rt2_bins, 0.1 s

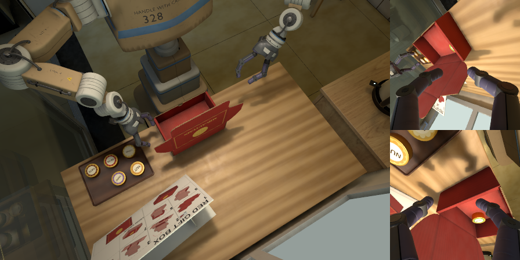R 423 -266 914, 24 28 -93, -79 61 -2, 68, tips 0 -43 146, 0 42 147. L 433 135 1003, 12 -66 -74, 53 67 -51, 39, tips 0 28 146, 0 -27 146. Base. Camera 785 -264 1808, -31 16 -94, 49 87 -1

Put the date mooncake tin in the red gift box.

0 128 108 120 125 129 133 117 128 128 128 128 128 128 128 128 128 128 128 128 177 128 128 128 128 128 128 128 128 128
